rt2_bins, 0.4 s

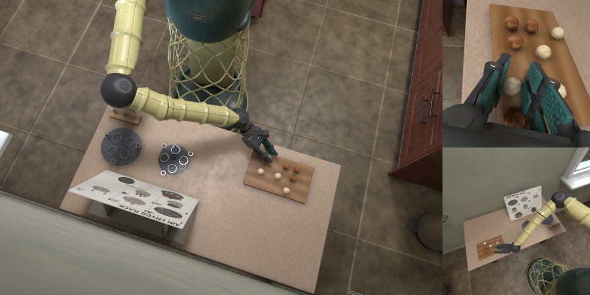R 576 383 50, 35 70 -62, 89 -45 -1, 27. Camera 1051 211 1442, -32 -3 -95, -18 98 3

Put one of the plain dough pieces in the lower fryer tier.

0 128 128 133 128 128 128 195
